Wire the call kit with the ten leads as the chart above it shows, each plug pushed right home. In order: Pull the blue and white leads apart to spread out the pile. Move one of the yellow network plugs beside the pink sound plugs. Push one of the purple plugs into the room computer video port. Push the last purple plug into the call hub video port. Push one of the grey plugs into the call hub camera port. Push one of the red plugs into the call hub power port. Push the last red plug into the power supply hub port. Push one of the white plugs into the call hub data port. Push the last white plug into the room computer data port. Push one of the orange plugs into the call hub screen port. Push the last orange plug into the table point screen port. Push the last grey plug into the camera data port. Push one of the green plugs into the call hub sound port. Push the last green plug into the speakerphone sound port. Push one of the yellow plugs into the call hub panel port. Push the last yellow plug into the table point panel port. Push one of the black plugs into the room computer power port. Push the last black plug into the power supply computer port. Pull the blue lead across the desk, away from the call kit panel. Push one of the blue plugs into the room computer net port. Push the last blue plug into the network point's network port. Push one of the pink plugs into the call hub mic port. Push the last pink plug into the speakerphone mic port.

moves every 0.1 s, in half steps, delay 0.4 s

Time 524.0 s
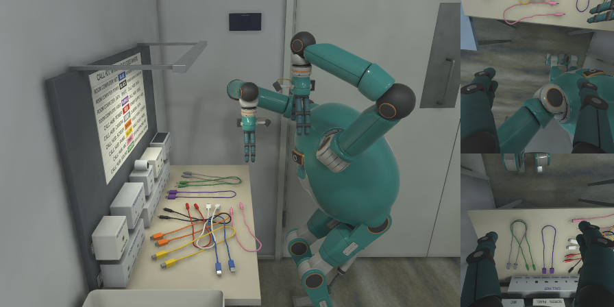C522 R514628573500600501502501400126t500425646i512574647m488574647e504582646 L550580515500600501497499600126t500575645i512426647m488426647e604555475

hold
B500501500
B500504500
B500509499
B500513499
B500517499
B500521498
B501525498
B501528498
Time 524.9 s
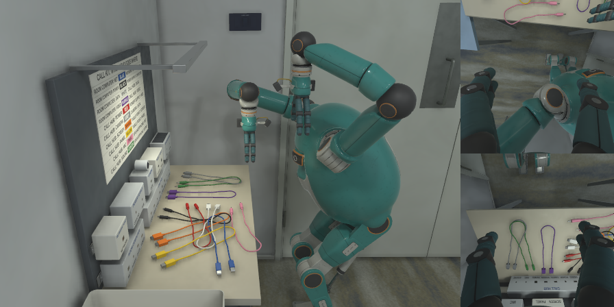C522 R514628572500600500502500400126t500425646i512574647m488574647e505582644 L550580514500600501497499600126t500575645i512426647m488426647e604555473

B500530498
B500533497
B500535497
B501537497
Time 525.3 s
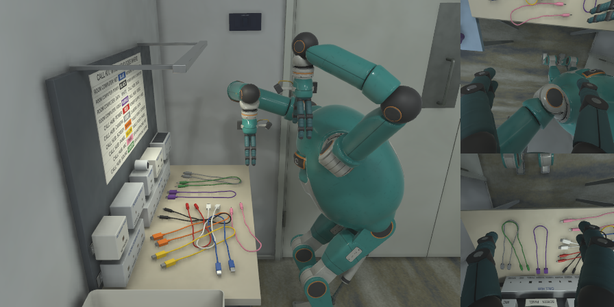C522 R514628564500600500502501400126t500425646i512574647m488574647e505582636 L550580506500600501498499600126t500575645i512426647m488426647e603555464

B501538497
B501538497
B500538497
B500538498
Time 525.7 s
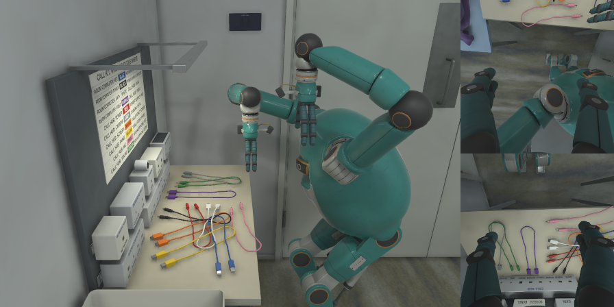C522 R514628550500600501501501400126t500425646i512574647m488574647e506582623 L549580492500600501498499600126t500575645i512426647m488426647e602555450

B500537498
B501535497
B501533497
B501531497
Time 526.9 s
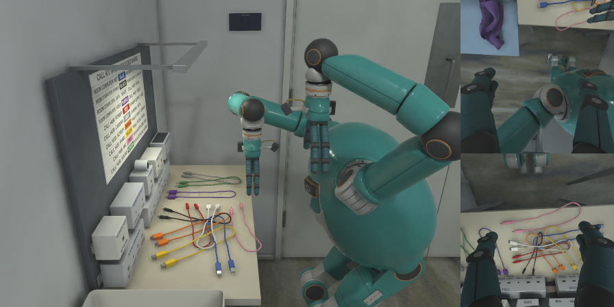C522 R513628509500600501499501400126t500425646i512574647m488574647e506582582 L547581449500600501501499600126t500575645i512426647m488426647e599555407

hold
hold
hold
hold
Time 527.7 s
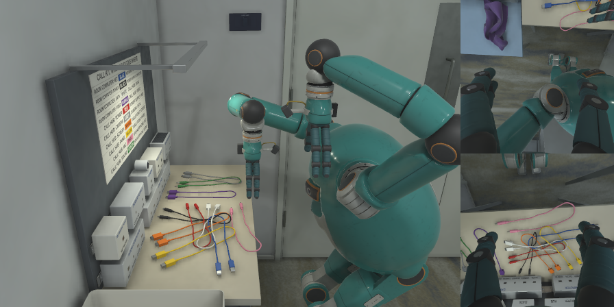C522 R513628505500600501498501400126t500425646i512574647m488574647e507582577 L547580445500600501501499600126t500575645i512426647m488426647e599555403

R503442499499500502500e507472492 L503444499501500503500e483460488
R502444501e509466493 L504444501e494456494
R502452501501500503500e512464496 L504452501e501454496
R502458501e514464496 L502458501e507452498
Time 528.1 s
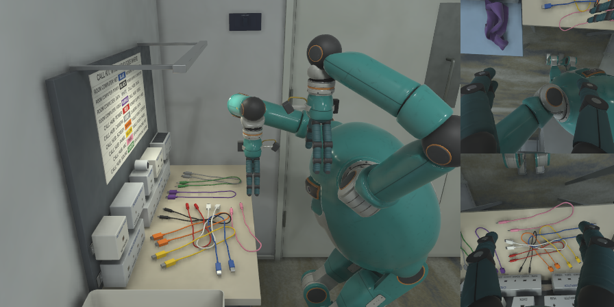C522 R513624505499600501499501400126t500425646i512574647m488574647e506582576 L547577445500600501501499600126t500575645i512426647m488426647e595554399

R500458500e515466499 L501460498e511450500
R500460500e517466500 L500460500e515448501
R500466500e520470498 L498464499e516446503
R497478501501500498500e523478502 L494474500e517446506
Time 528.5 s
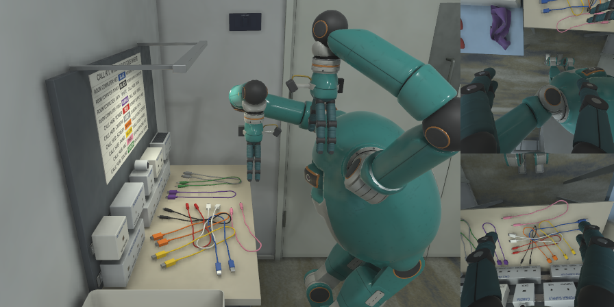C522 R514612504498600501499501400126t500425646i512574647m488574647e508575575 L548565445498600501501499600126t500575645i512426647m488426647e594545398

R496494499499500496500e517496500 L491490501501500498500e509460503
R496506499e506510500 L491502501e499482502
Re498512499 L494504498499500497500e494500500
R500498500500500500500 L500498500500500500500
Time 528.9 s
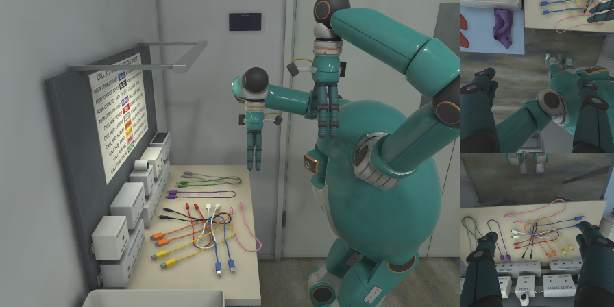C522 R514603505498600501498501400126t500425646i512574647m488574647e512568575 L548557445499600501501499600126t500575645i512426647m488426647e596533398

L502496501
hold
R500498500
hold
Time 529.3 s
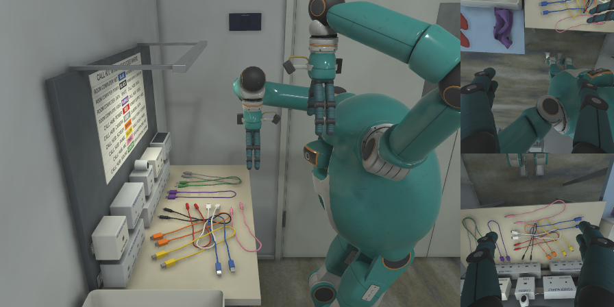C522 R513604504500600501498501400126t500425646i512574647m488574647e514569575 L546556445501600501501499600126t500575645i512426647m488426647e597528399

hold
hold
hold
hold
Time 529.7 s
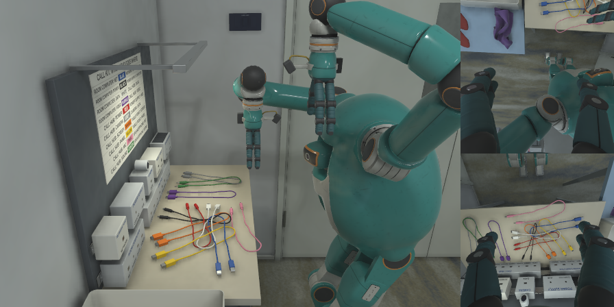C522 R513603504500600501498501400126t500425646i512574647m488574647e514568575 L547556445500600501501499600126t500575645i512426647m488426647e597528399

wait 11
R502500505t500501500i500499500m500499500 L499504502t500499500i500501500m500501500
R510502531t500509500i500491500m500491500e504484537 L495528509t500491500i500509500m500509500
R519506562499500502500t500512500i500488500m500488500e510466574 L489556519t500488500i500512500m500512500
R527508586t500511499i500489499m500489499e520452598 L484576528t500489500i500511500m500511500
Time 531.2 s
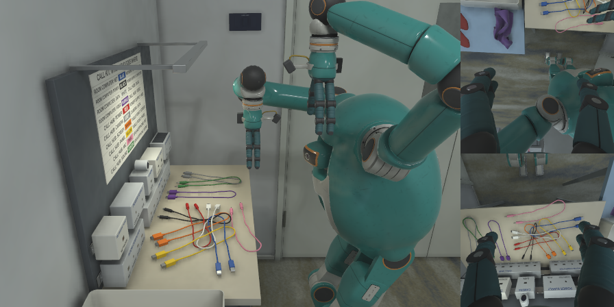C522 R513603504500600501498501400126t500425646i512574647m488574647e514568575 L547556445500600501501499600126t500575645i512426647m488426647e597528399

R532510596t500508499i500490499m500490499e529460606 L480588531t500492500i500511500m500511500
R534508601500500500500t500506500i500489500m500489500e532482602 L480592531t500494500i500511500m500511500
R534508601t500506500i500488500m500488500 L480592531t500494500i500511500m500511500
R532510601502500501500t500506500i500487499m500487499 L479592531t500494500i500511500m500511500
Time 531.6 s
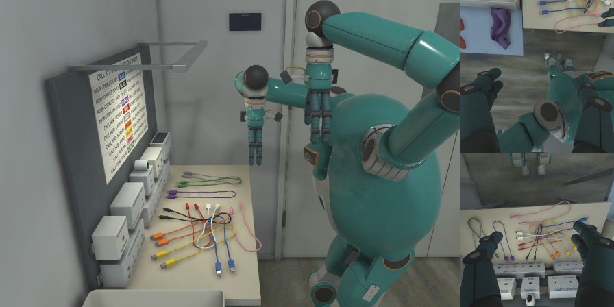C522 R516604513499600500498500400111t500435646i512563647m488563647e515565583 L545564448500600501501499600111t500565646i512436647m488436647e596529398

R532510601t500507500i500488494m500488494 L479590531t500493500i500511496m500511496e466488518
R532510601500500500500t500508500i500487488m500487488 L480590531t500492499i500511491m500511491e456492516
R530510600499500502500t500509499i500488486m500488486 L481586529t500492500i500513485m500513485e445500512
R531508598t500509495i500489490m500489490 L482574526t500491496i500511488m500511488e444508508
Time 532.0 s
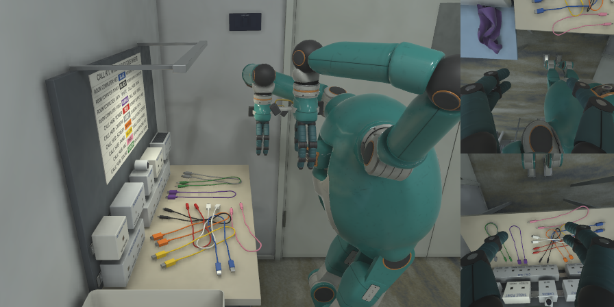C522 R523606535498600500498500400089t500444646i512550647m488550647e522560605 L540584455501600501501499600090t500557646i512449647m488449647e592528399

R532508596502500501500t500509491i500490495m500490495 L486560521t500491493i500511493m500511493e451510506
R530510585t500510489i500491499m500491499 L493536513t500491489i500510497m500510497e472508501
R523506567t500512489i500489500m500489500 Lt500488487i500511499m500511499
R513504536t500510493i500495500m500495500 Lt500490491i500505500m500505500
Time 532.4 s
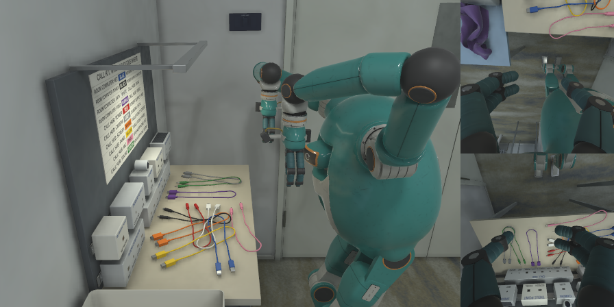C522 R530608556496600499499499400061t500454645i512532633m488532633e535562627 L536603461501600500501500600064t500547646i512466635m488466635e583526404

Rt500507496i500495500m500495500 Lt500492495i500505500m500505500
R498500499t500505499 Lt500494499i500504500m500504500
Rt500505500 Lt500495500
Rt500507500 Lt500492500
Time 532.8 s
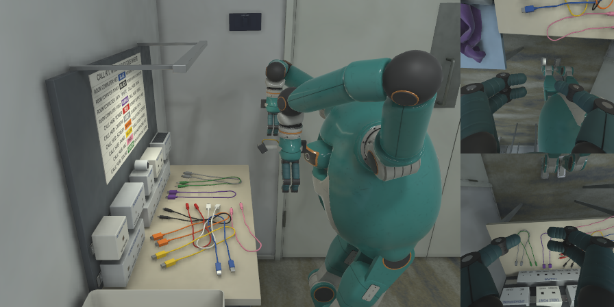C522 R536610573496600500498500400035t500468632i512520631m488520631e555562644 L535609463501600501501499600037t500533632i512478631m488478631e576527405

Rt500506500
Rt500505500 Lt500495500
Rt500502499i500498499m500498499 Lt500500499i500501500m500501500
Rt500502500i500500499m500500499 L501500503503500499500t500497498i500504498m500504498
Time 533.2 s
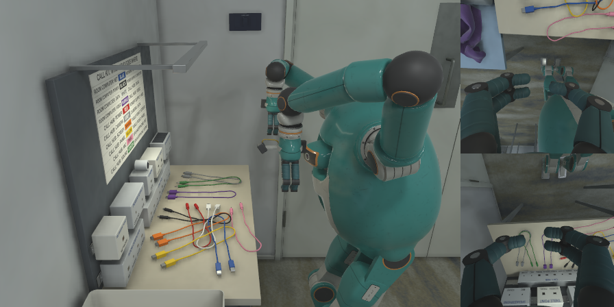C522 R536610573497600500499500400025t500475630i512517631m488517631e557561645 L535609463500600501501499600025t500525630i512483631m488483631e576527405

L504502508507498498500t500499500i500501500m500501500
Rt500501500i500501500m500501500 L506502513510494495500i500499501m500499501e504502495
L509502516513492492500t500500501i500498501m500498501e506500496
L510500520517490493500e506502494
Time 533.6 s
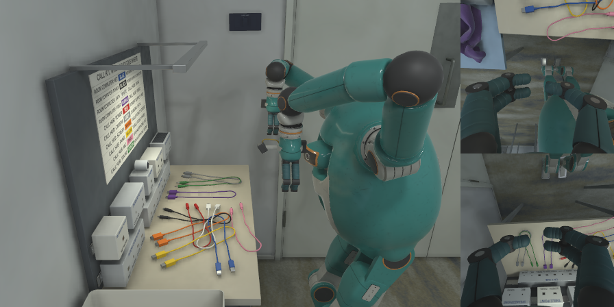C522 R536610573497600500498500400019t500481629i512516630m488516630e557561645 L535609463501600501501499600019t500520629i512483630m488483630e576527405

L508500524522488493500e508506490
L509498529525484490500e508506490
L508496532527482488500e508508490
L504490537532478488500e511508487
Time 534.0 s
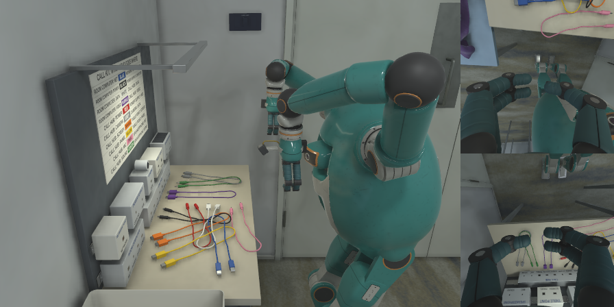C522 R536610573497600500499500400018t500482629i512517630m488517630e557562644 L536610466504599510496491599018t500519629i512484631m488484631e576528404

L501488539534476487500e510512484
L494482540538472488500e510512484
L487478542540468489500e510512482
L478472539541464487500e510514482
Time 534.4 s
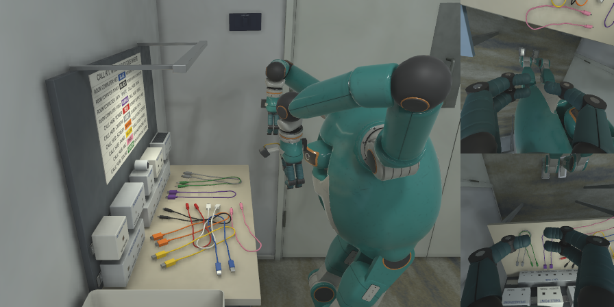C522 R536610573497600500499500400018t500482629i512517630m488517630e557561644 L538609473509595529482473595018t500519629i512483631m488483631e578529402

L469468534541460485500e510518482
L457464527543454486500e511520481
L447460519545450486500e512520479
L435462509544446484500e512520479
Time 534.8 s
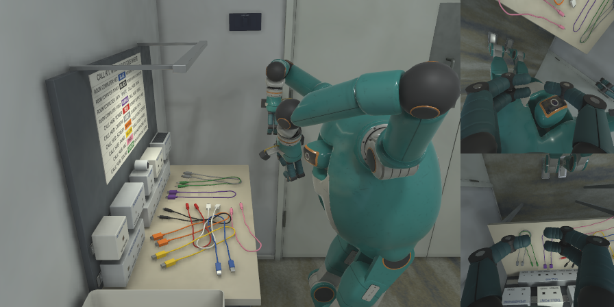C522 R536609573497600500499500400018t500482629i512517630m488517630e557561645 L536604483507582556460451577018t500519629i512483631m488483631e580531399

L427466496543440481500e512524479
L419470482541436479500e511528476
L414472467542432477500e511530474
L412484454542428470500e507536473
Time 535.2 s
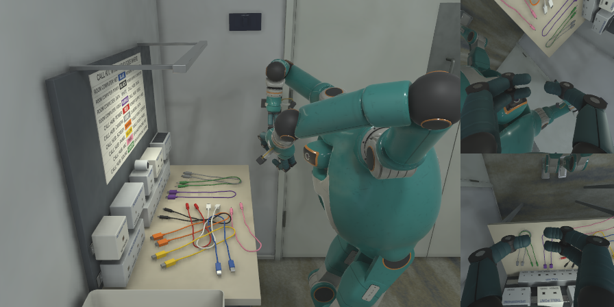C522 R536609573497600500499500400018t500482629i512517630m488517630e557561645 L525596488491560579432438539018t500519629i512483631m488483631e583534395

L416494445543424462500e506542472
L426506440543424456500
L442516441543428451500
L460524450544434448500e495558473
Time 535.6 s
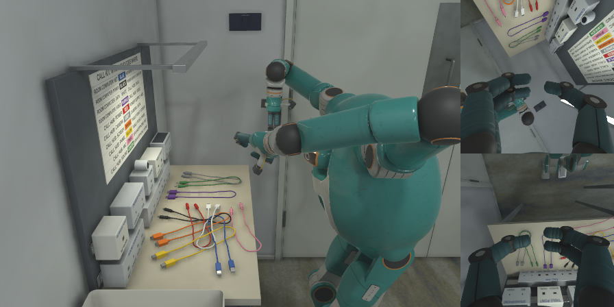C522 R536610573497600500499500400018t500482629i512517630m488517630e557561645 L507589483459539582417448483018t500519629i512483631m488483631e585540390

L479530463543438445500e488564473
L493536476539446444500e480562478
L507534487531456447500e477550486
L513530498520468456500e473536493
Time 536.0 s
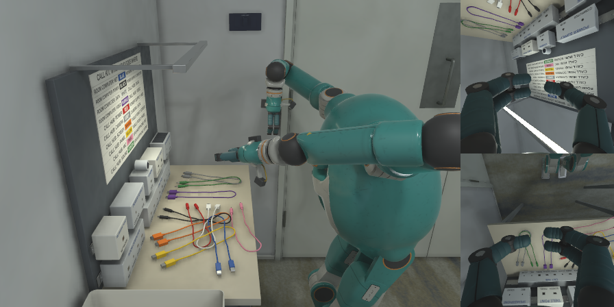C522 R536610573497600500498500400018t500482629i512517630m488517630e557562645 L492591470430535563431489429018t500519629i512483631m488483631e585549385

L517524506510480465500e476520496
L516524508506488472500e473514503
L516522510502494475500e478508501
L519520511498496476500e475504504
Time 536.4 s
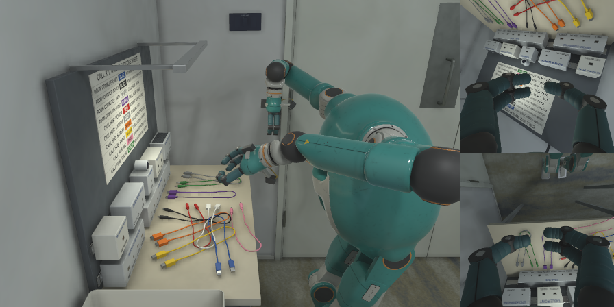C522 R536610573497600500498500400018t500482629i512517630m488517630e557562645 L491599465427549547466533412018t500519629i512483631m488483631e582562380

L523518512496496475500e475498504
L525518513496498475500e474496508
L528516512493500476500e476492508
L530518511493500476500e475492510
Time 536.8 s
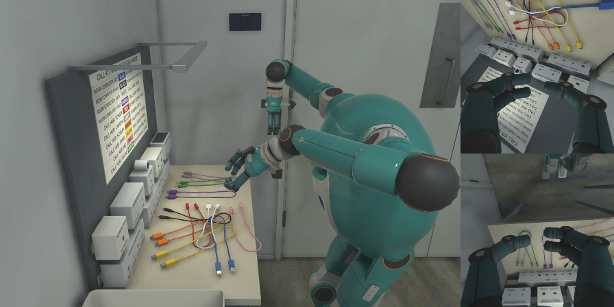C522 R536610573497600500499500400018t500482629i512517630m488517630e557561644 L495604467435562543481541411018t500519629i512483631m488483631e577565380

L532514511492500476500e475490510
L535512510489502477500e475488510
L536512506489502477500e479486512
L537506504488502479500e483480511
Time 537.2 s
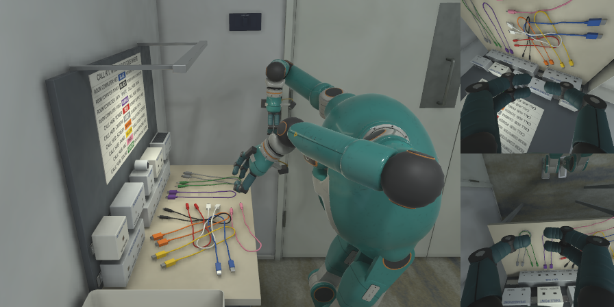C522 R536610573497600500498500400018t500482629i512517630m488517630e557561644 L501608469446574540490541409018t500519629i512483631m488483631e571564382

L537508503486502480500e481480510
L537506498485502482500e483482511
L536506496485502482500e485482512
L536504496485502482500e487476512
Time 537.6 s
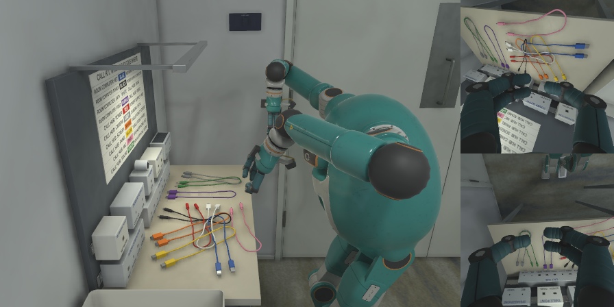C522 R536610573497600500498500400018t500482629i512517630m488517630e556562644 L509611471460585534495535407018t500519629i512483631m488483631e566561384

L534502493485502482500e489474513
L531498490486502485500e491480514
L529498489486502486500e492480512
L529498489486502486500e493476513
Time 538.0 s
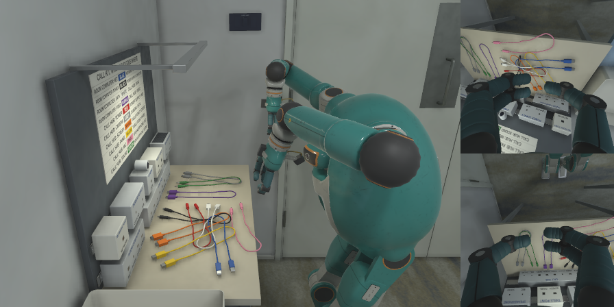C522 R536610573497600500499500400018t500482629i512517630m488517630e557561644 L518612470473593526498526403018t500519629i512483631m488483631e563557386

L527496490487502489500e495476513
L525496490487500489500e495482509
L523494489488500492500e497484508
L521494488490500492500e499486508
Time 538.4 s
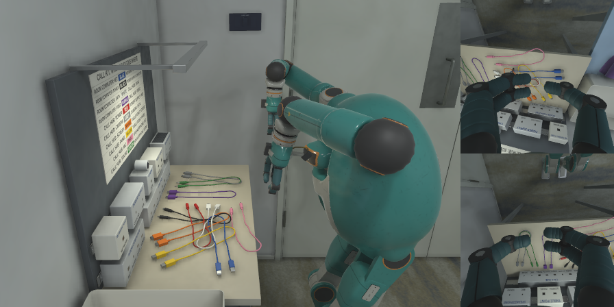C522 R536609573497600500499500400018t500482629i512517630m488517630e557561644 L525612468483597516499516401018t500519629i512483631m488483631e561552389

L519496490490500492500e500484506
L516498491492500493500e501488504
L512496491493500495500e502488505
L509496493495500496500
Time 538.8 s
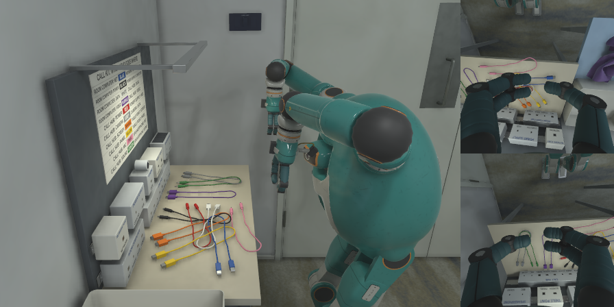C522 R536609573497600500498500400018t500482629i512517630m488517630e557561644 L530611466490599507499507400018t500519629i512483631m488483631e560548391

L508496496495500496500
L505498498
L503498499
hold
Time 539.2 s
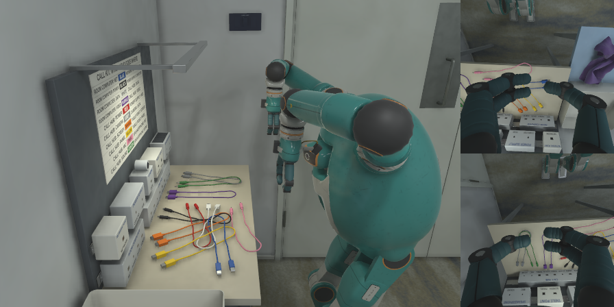C522 R536610573497600500499500400018t500482629i512517630m488517630e557561644 L534610464495600502499502400018t500519629i512483631m488483631e561545392

hold
hold
B506500500
B519500500
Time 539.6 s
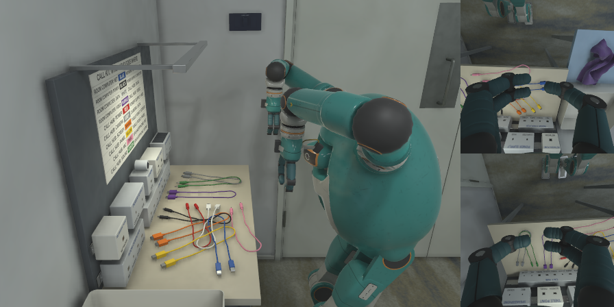C522 R536610573497600500499500400018t500482629i512517630m488517630e557561645 L535610463496600500499500400018t500519629i512483631m488483631e561544393

B534500501
R489504500500500500500 B547501501
B555501501
B554501501
R500498500 B548501501
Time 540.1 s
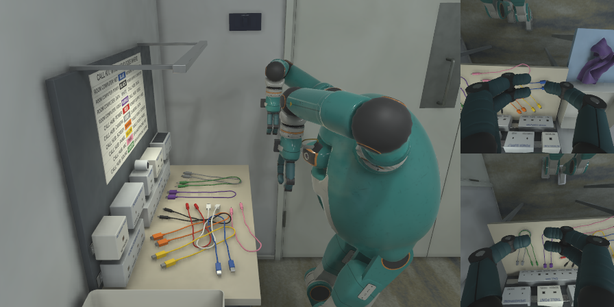C522 R534609573496600500499500400018t500482629i512517630m488517630e553561645 L533609463496600500499500400018t500519629i512483631m488483631e557544393

B535501501
B519501500
hold
hold
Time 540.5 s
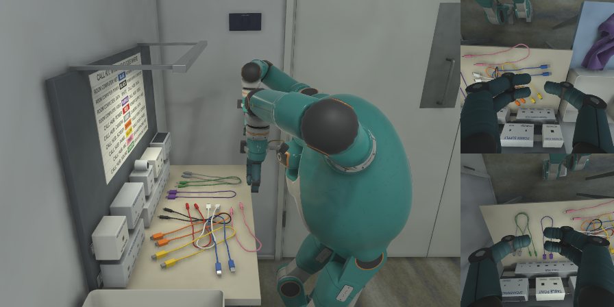C522 R511610573496600500499500400018t500482629i512517630m488517630e532561644 L510610463496600500500500400018t500519629i512483631m488483631e536544392

hold
hold
hold
hold
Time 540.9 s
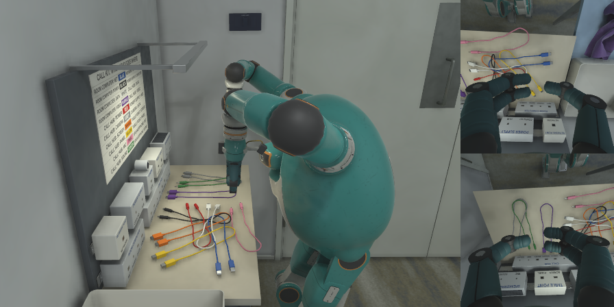C522 R500610573497600500499500400018t500482629i512517630m488517630e521561644 L499610462497600500500500400018t500519629i512483631m488483631e526544392

hold
hold
hold
hold
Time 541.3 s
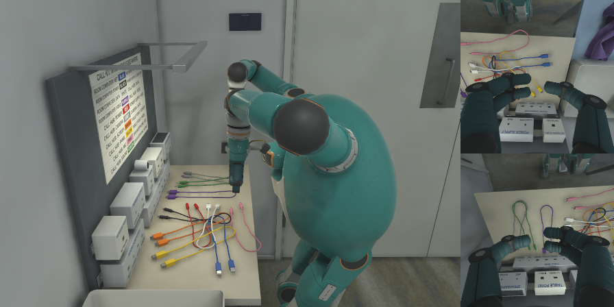C522 R501610573496600500499500400018t500482629i512517630m488517630e522561644 L500610462496600500500500400018t500519629i512483631m488483631e527544392

E495509
E482533
E464566
E447595
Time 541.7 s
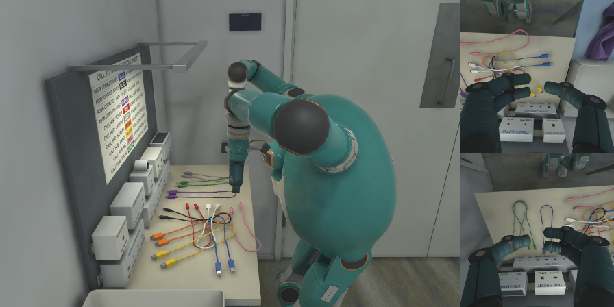C522 R501610573496600500499500400018t500482629i512517630m488517630e522561644 L500610462496600500500500400018t500519629i512483631m488483631e526544392

E438611
E441607
E454583
hold
